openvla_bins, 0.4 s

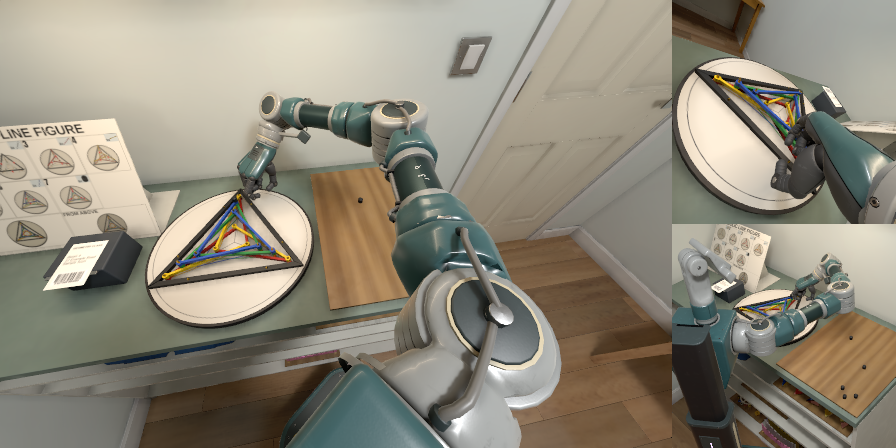R -206 -83 636, -7 69 72, -58 56 -59, 13, tips 17 27 107, 17 67 108, 6 44 74, -10 40 66, -21 39 60. Base. Head -45 51. Camera 519, 0 -62 -78

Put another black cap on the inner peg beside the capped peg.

196 124 141 132 130 127 34 128 128 128 128 128 128 128 128 128 128 128 128 128 128 128 128 128 128 128 128
